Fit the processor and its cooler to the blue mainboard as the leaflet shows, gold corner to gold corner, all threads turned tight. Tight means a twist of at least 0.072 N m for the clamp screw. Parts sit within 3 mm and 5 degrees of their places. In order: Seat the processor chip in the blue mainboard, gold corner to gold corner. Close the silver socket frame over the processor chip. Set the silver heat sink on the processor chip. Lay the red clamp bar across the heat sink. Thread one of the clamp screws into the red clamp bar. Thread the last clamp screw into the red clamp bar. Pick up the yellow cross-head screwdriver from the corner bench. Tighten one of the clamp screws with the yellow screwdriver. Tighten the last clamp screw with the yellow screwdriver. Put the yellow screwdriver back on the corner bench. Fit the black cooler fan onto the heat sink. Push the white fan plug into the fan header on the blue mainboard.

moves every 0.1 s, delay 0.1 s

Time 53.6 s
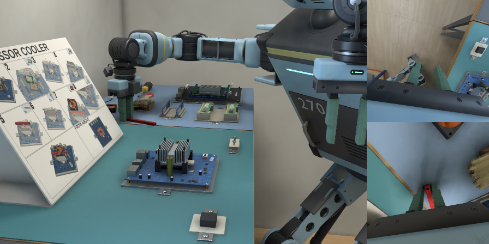C516 R452588551500600500549500587015e499536612 L563553402500600500401500515034e629522370

hold
hold
hold
R500494499500499500500
R501487498500498500500
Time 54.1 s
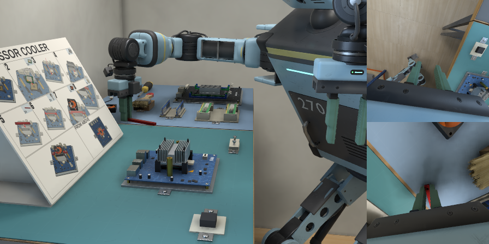C516 R452588551500600500549500587011e499536612 L563553402500600500401500515034e629522370

R502473495500493500500e498489497
R503463490500488500500
R506459481500482500500
R510463472500478500500
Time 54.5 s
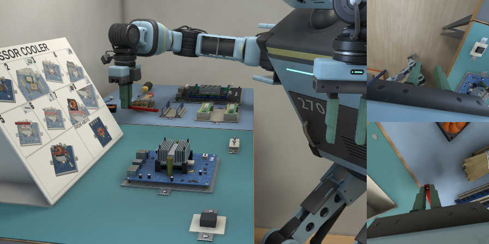C516 R453575548500600500537500593011e498533610 L563553402500600500401500515034e629522370

R513475461500476500500
R515487453500476500500
R517496447500475500500e483493464
R518499444500475500500e485493463
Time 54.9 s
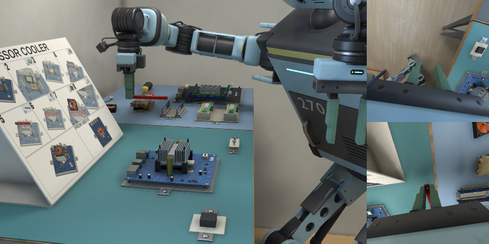C516 R459566531500600500502500600011e493529600 L563553402500600500401500515034e629522370

R518500444500475500500
R518501445500476500500
R518500445499476500500
R519500444499476500500e493495454
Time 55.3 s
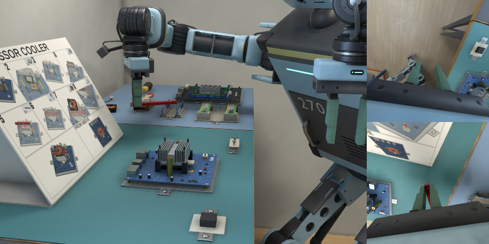C516 R467566507500600500466499594011e487527582 L563553402500600500401500515034e629522370

R519500444500476500500
R518500444500475500500
R518501445499475500500
R518500444499476500500
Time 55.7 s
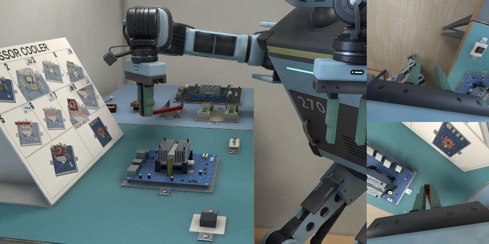C516 R475566483500600501434500575011e485526561 L563553402500600500401500515034e629521370

R519500445499476500500
R519500445500476500500e514496447
R518500444500475501500e519495446
R518500445499476501500e523495447
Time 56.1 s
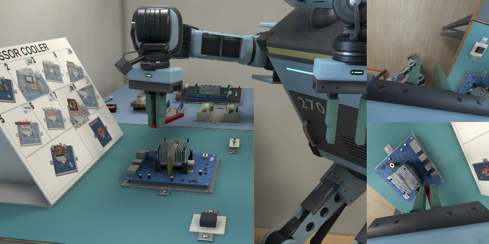C516 R483566459501600501412500547011e489525538 L563553402500600500401500515034e629522370

R516502451499478500500
R513505460499482500500
R509509473500488500500
R504508486500494500500
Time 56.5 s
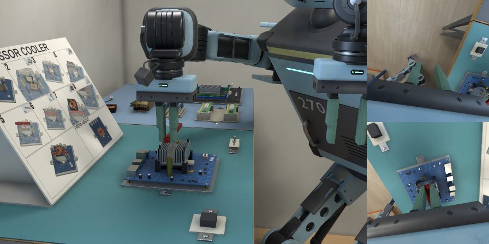C516 R490567440501600500402501518011e500524517 L563553402500600500401500515034e629522370

hold
hold
hold
R500500500
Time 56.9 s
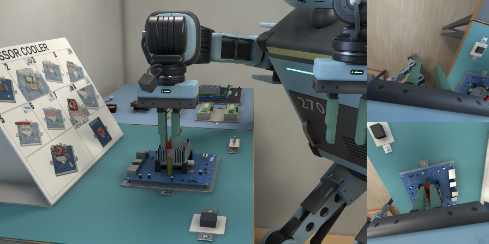C516 R490569438501600500401501515011e502525513 L563553402500600500401500515034e629522370

hold
R500501500
R500502500
R500504500
R500505500
R500505500
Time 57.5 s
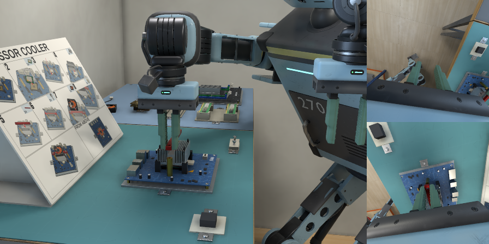C516 R490570438501600500401501515011e502526513 L563553402500600500401500515034e629522370

R500505500
R500506500
R500506500
R500505500
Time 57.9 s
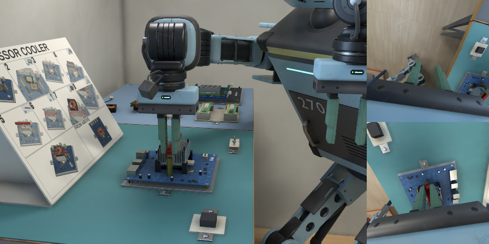C516 R490572438500600500401500515011e502527513 L563553402500600500401500515034e629522370

R500503500
R500502500
R500501500500500500510
R500501500500500500509
